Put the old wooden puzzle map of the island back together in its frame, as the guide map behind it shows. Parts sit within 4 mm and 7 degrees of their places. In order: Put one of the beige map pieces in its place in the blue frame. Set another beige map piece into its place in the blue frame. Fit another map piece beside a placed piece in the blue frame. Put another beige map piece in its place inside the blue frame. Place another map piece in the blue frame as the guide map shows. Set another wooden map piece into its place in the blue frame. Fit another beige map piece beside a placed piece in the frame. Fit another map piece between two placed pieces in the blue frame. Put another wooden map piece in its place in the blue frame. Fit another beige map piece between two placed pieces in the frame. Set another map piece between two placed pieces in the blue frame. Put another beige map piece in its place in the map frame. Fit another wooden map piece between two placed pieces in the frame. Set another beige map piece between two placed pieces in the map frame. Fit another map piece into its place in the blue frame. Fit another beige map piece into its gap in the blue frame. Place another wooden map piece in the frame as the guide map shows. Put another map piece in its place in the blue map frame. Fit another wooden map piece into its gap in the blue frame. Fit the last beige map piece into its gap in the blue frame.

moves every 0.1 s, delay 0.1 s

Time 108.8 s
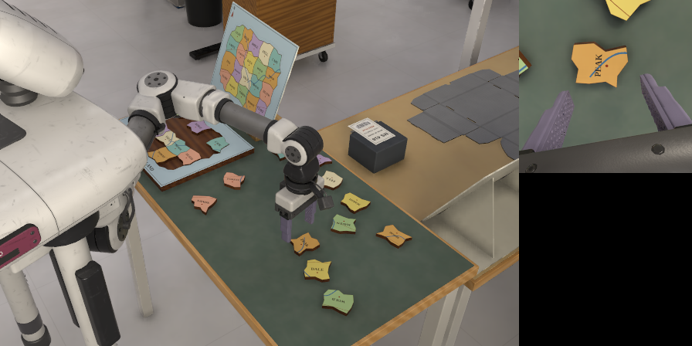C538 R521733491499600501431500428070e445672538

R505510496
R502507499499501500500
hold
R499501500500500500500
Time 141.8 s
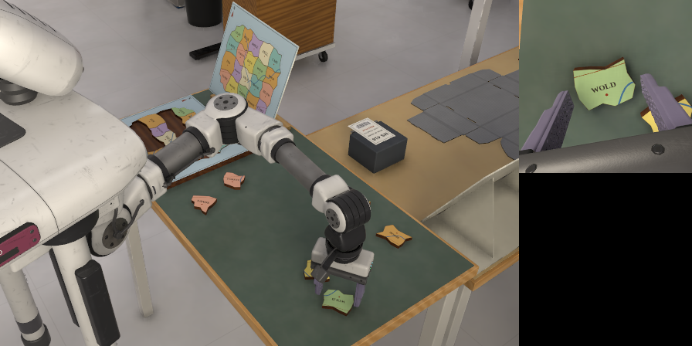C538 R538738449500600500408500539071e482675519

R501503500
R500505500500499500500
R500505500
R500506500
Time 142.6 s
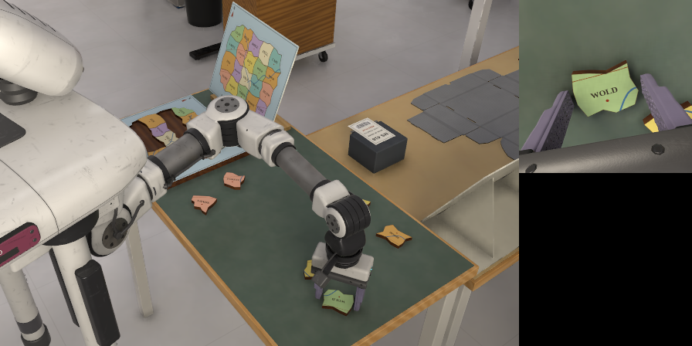C538 R538741449500600500408500538071e482677519

hold
R500499500500500500482
hold
R500500500
hold
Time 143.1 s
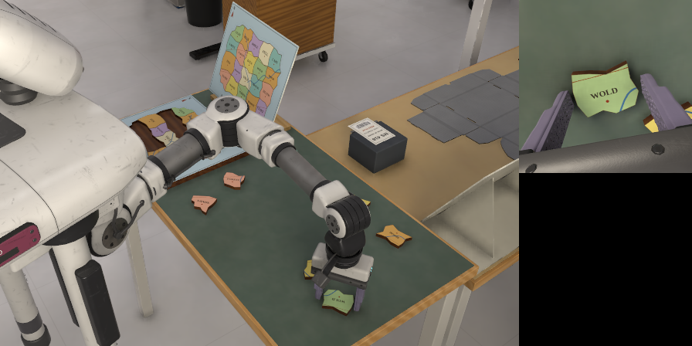C538 R538741449500600500408500538071e482677519

hold
hold
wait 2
R500496500
R500490500
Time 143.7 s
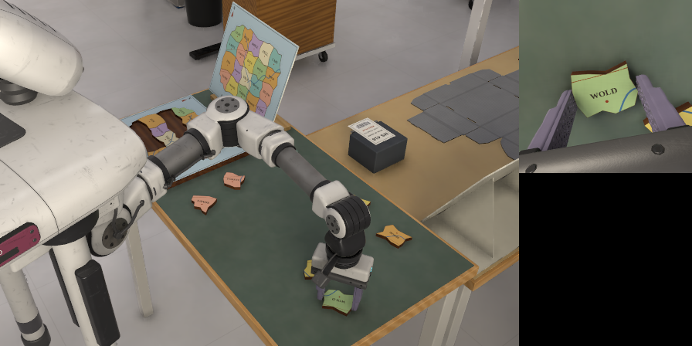C538 R538741449500600500408500538062e482677519

R498484502500499500500
R496480506500497500500
R491477515500492500500e485490510
R484478525500487500500e475491517
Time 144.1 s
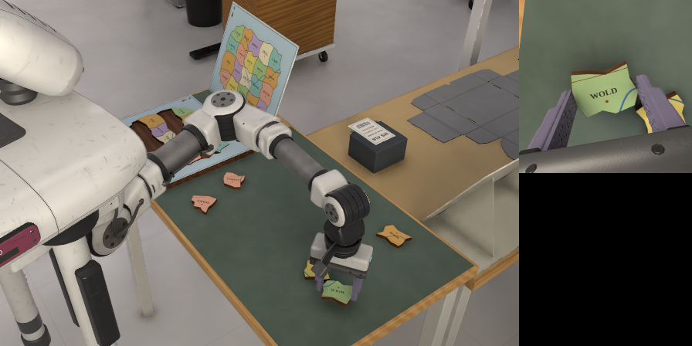C538 R537734451500600500406500535062e481674520

R476484538500481500500
R471489547500476500500
R467495552500472501500
R465499554500471501500
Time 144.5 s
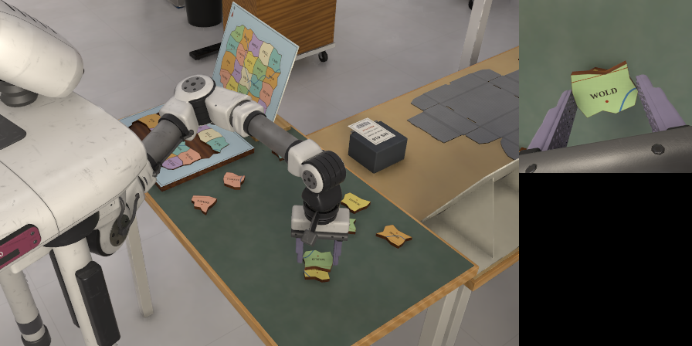C538 R526727468501600500400500505062e465670529

R465500556500471501500
R465500556500471501500
R465500556501471500500
R465500556501471500500
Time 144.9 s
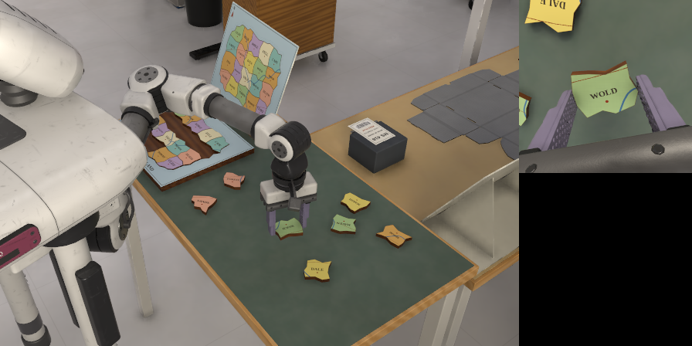C538 R511727491500600500407500463062e439669539

R464500555500471501500
R465500555500471501500
R465500556500471500500e447503494
R465500556501471500500e451504492
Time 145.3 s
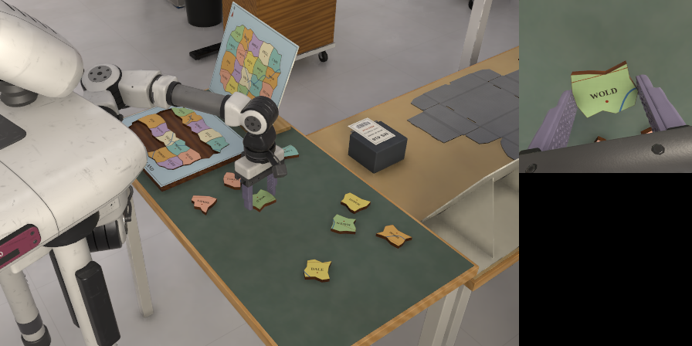C538 R496727515500600500431500427062e413668540

R465500556501471500500
R465500556501471501500
R465500556500471501500
R465500556500471500500
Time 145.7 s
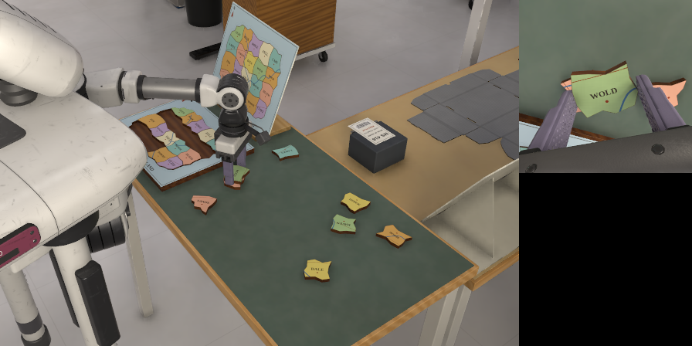C538 R481727539499600500468500405062e393669536

R465500556501471500500
R465500556501471500500
R465500555501471500500
R466500554501472500500
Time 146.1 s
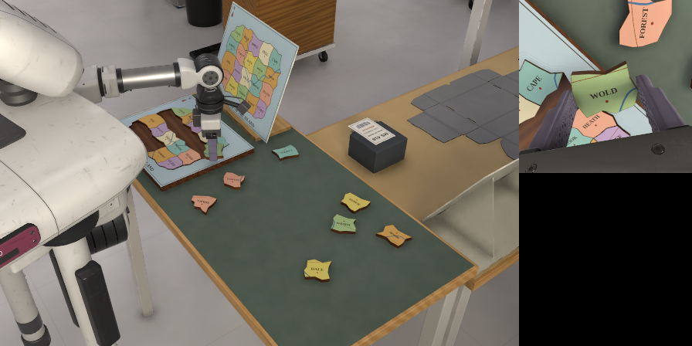C538 R466727563500600500511500401062e383670531

R469500549500475501500
R474500542500478500500
R482503530501484500500
R489506518501490500500
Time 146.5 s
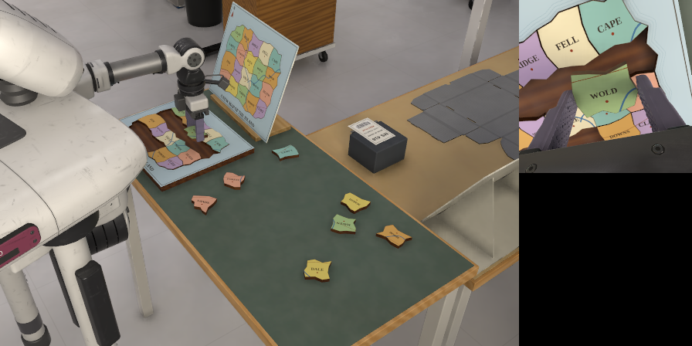C538 R453728582500600499546500411062e380670530

R496509508
R499511503500499500500
R500513501
R500512500
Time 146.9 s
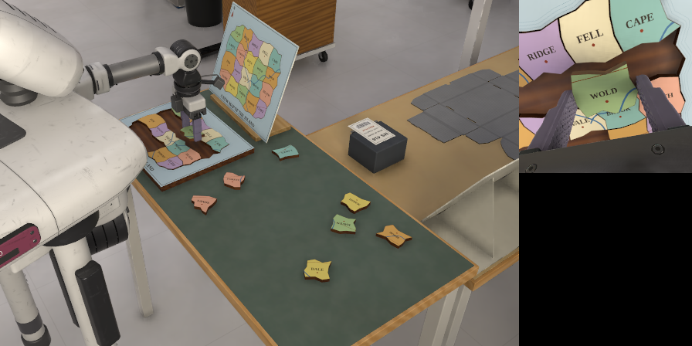C538 R451732585499600500551500414062e380672531

R501509500
R500506500
R500504500
hold
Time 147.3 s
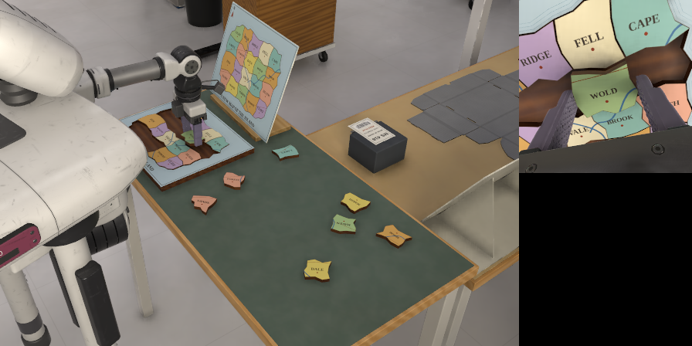C538 R451735585499600500551500414062e380674531

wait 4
R500501500
R500503500
R500505500
R500505500500499500500
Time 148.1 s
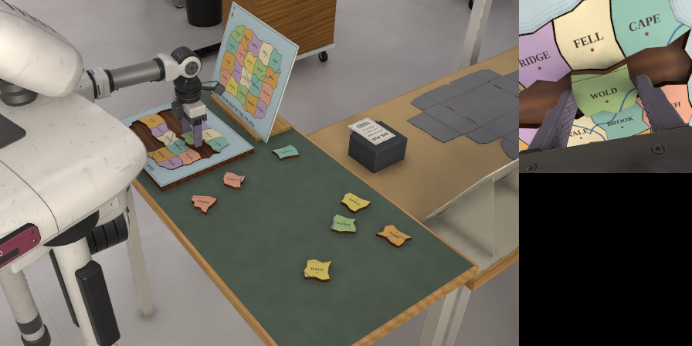C538 R451736585499600500551500414062e380674531

R500505500
R500504500
R500503500
R500502500
